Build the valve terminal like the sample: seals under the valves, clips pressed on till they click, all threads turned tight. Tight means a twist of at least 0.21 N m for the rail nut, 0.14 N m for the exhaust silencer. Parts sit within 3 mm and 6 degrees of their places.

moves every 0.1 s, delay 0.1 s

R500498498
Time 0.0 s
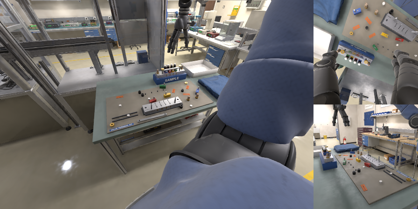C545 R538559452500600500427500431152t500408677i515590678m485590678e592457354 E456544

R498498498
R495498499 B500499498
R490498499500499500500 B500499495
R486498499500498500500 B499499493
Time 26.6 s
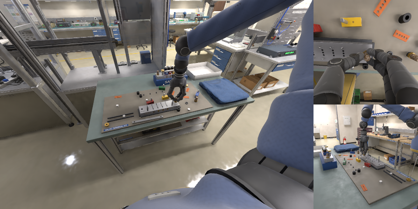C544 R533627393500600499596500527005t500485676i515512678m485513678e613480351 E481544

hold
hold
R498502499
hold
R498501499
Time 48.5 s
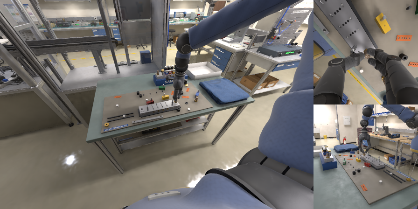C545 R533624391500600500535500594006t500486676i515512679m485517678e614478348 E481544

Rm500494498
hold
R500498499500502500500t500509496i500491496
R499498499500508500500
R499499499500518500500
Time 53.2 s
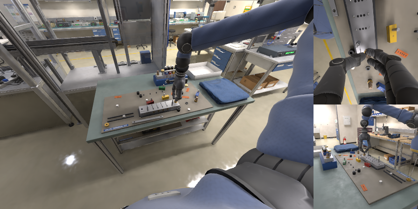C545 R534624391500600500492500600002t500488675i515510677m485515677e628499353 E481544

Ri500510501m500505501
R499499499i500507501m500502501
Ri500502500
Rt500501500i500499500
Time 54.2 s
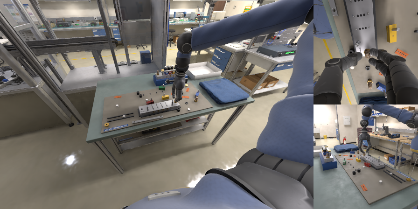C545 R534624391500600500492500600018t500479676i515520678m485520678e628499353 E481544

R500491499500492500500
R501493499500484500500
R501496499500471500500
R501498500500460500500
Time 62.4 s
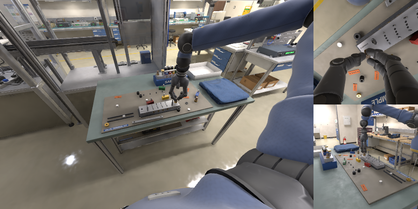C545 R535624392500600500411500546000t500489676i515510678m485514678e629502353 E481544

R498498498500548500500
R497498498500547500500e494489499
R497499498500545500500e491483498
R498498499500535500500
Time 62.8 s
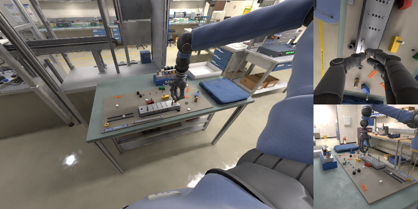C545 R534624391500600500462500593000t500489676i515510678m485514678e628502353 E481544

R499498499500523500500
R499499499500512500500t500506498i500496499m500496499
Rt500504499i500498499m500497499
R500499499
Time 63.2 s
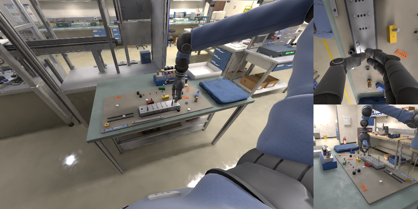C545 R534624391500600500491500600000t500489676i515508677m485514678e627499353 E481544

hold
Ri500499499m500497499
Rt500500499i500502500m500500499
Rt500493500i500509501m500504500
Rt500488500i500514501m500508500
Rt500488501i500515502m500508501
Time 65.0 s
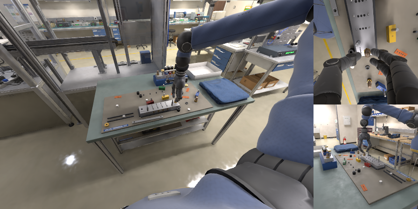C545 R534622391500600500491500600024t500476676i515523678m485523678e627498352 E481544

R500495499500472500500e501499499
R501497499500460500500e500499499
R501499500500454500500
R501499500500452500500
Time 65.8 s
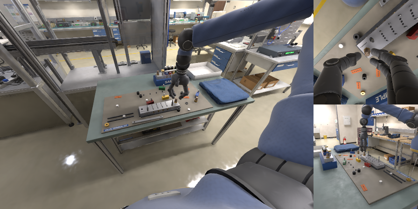C545 R535621392500600500407500538024t500476676i515523678m485523678e626493350 E481544

R500498501500451500500
R499499501500451500500
R498499501500452500500e496496500
R498499500501452500500
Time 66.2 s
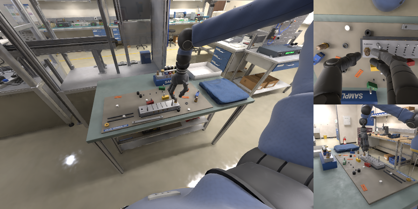C545 R535621393500600500405500468024t500476676i515523678m485523678e624490350 E481544

R498498500501452500500
R498497500500451500500e495494500
R497498500500451500500
R497499499500450500500
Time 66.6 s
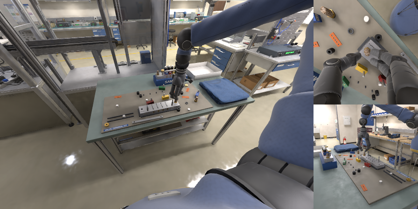C545 R534620394500600500450500414024t500476676i515523678m485523678e622487350 E481544

R497499499500450500500e495494500
R498498498500450500500
R498498498501450500500
R497498498501449501500e496494498
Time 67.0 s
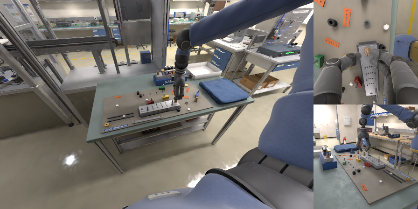C545 R533620394500600499521499402024t500476676i515523678m485523678e619483349 E481544

R497498498500449500500
R498499498500450500500
R498499497500450500500e496494499
R499498496500450500500
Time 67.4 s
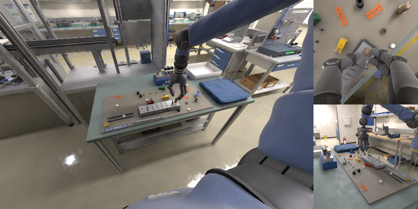C545 R533620394500600500582500442024t500476676i515523678m485523678e615479348 E481544

R500498497500450500500
R499501497500458500500e500503502
R499506497500471500500e509517507
R500510498500485501500e512521508
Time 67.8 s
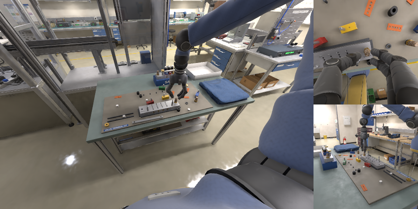C545 R532621393500600500600500508024t500476676i515523678m485523678e613476348 E481544

R500510499500494501500e505514507
R499510499500499500500e500509507
R499510499e498508507
R499507499e500507505
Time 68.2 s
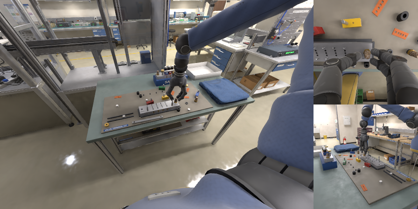C545 R532626392500600500598500522024t500476676i515523678m485523678e615482350 E481544

hold
hold
hold
hold
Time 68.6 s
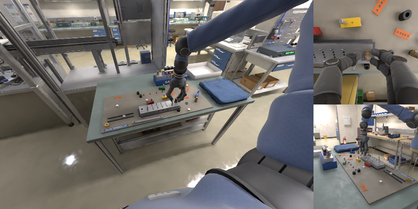C545 R532628392500600500598500522024t500476676i515523678m485523678e615483351 E481544

Rt500505500i500495500m500495500
hold
R500499498t500505500i500495500m500495500
Rt500505500i500495500m500495500
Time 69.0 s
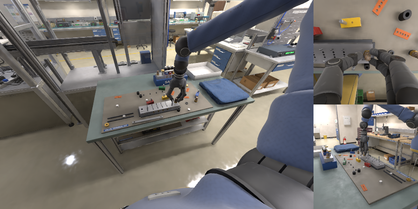C545 R532628392500600500598500521016t500480676i515519678m485519678e615483351 E481544

R499499499t500505500i500495500m500495500
R499499499t500505500i500495500m500495500
Rt500505500i500501500m500499500
Rt500506497i500495497m500494497
Rt500517492i500486494m500485494
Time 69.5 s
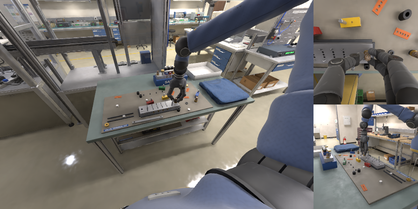C545 R533628392500600500598500521008t500485677i515515679m485516679e615483351 E481544

Rt500526485i500477490m500477489
Rt500527484i500478490m500477489
Rt500527484i500479490m500477489
Rt500527485m500478490
R499498499500503500500
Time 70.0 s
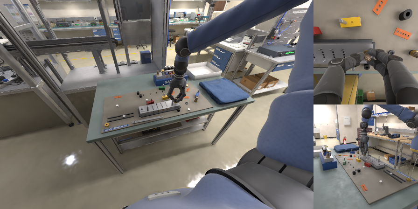C545 R533628392500600500598500521003t500487675i515513677m485513677e615483351 E481544

R499498499500507500500
R499498499500514500500
R500498500500519500500t500524487i500481491m500480491
R500498500500523500500t500527485i500478490m500478490
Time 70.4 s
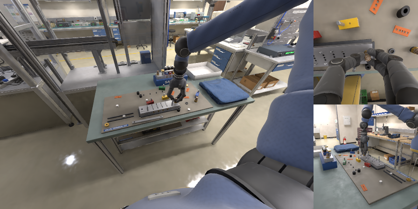C545 R532628392500600500599500511003t500487675i515513677m485513677e615483352 E481544

R500498500500525500500
R500498500500526500500e508510502
R500498500500527500500
R500498499500527500500
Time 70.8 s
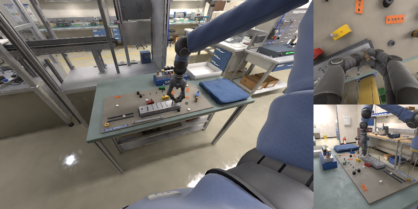C545 R533628393500600500597500476003t500487675i515512677m485514677e616485352 E481544

R500498499500527500500
R500498499500526500500
R500498499500527500500i500482491m500476489
R500498499500527500500e506510502
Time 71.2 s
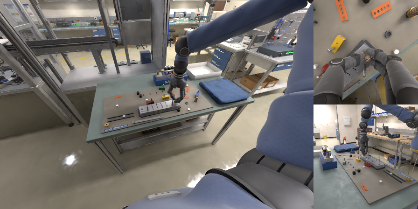C545 R533628393500600500581500441002t500487675i515509676m485515678e617487352 E481544

R500498499500526500500
R500498498501526500500
R500498498501526500500
R500498498500525500500i500487493
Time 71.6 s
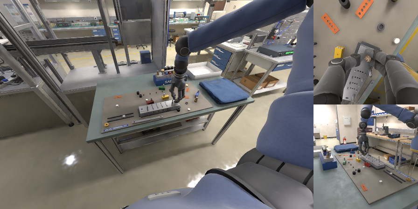C545 R533628394500600500553500415000t500488675i515506676m485515678e619489353 E481544

R499498498500522500500
R499498498501516500500
R499498498501510500500i500488493m500475489e503506501
hold
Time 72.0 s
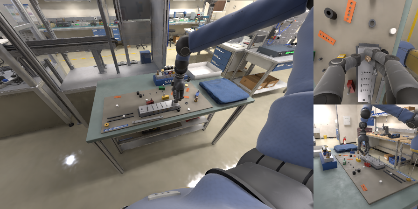C545 R533628394499600500526500403000t500489675i515504675m485516678e620491352 E481544

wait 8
Rt500513494i500494497m500487496
Rt500500501i500499500m500499500
Rt500499500i500502500m500501500
Rt500497500i500503500m500503500
R498498498500500499500t500497499i500505500m500503500
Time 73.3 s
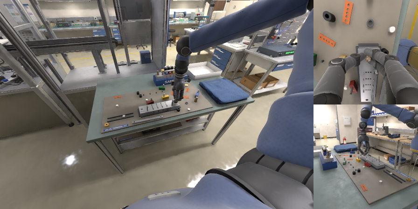C545 R534628394499600500521500402001t500487676i515504675m485517678e621491353 E481544

Rt500492500i500514501m500508500
Rt500492500i500519502m500509500
Rt500493501i500522503m500509500
Ri500521504m500502500
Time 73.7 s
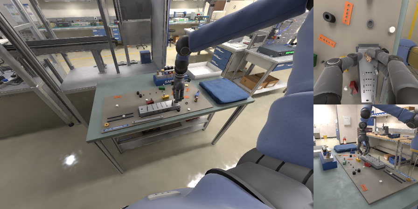C545 R534628394500600500521500402019t500479676i515515675m485525678e621491353 E481544

Ri500509502m500497500
Ri500499501
Ri500494500
Rm500498500
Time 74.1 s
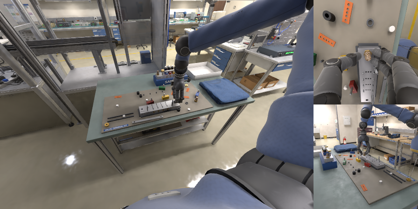C545 R533628394500600500521500402026t500477676i515527678m485524678e620491353 E481544

hold
hold
R499492499t500496500i500503500m500503500
R501485499i500503500
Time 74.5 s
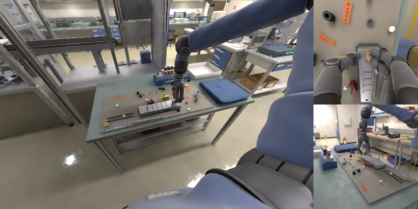C545 R533628394500600500522500402024t500477676i515523678m485523678e620491353 E481544

R511477501500498500500
R523475504500497500500e523498483
R538485507500495500500e532507481
R548499509500494500500e535514481
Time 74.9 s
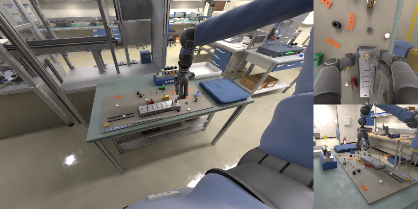C545 R540619395500600500525500403030t500473676i515526678m485526678e626488348 E481544

R553506511500493499500e535517481
R553506511500493499500
R549505509500494499500
R544504508501495499500
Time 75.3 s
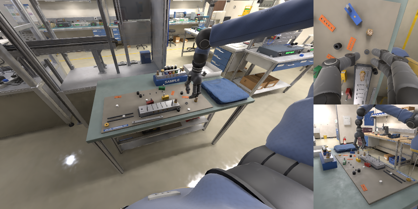C545 R562622400499600499534500406030t500473676i515526678m485526678e640495339 E481544

R532503506501496499500
R520501504501497499500
R509499501
hold
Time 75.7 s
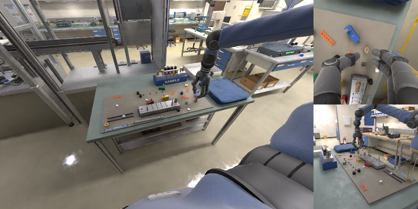C545 R574624403499600500539500408030t500473676i515526678m485526678e648499333 E481544

R499498499500500499500
hold
hold
hold
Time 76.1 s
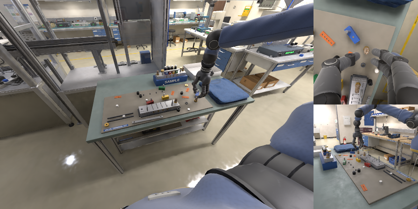C545 R574623403500600500540500408030t500473676i515526678m485526678e648498333 E481544

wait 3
R499505499
R499513499
R500521500e500513508
R500523500e500515509
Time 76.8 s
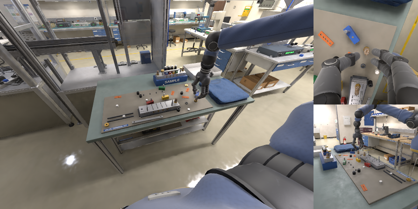C545 R574626403500600500539500408030t500473676i515526678m485526678e648499334 E481544

R500519500e500512507
R500511499e500508504
R499504499e501505502
Re501504501
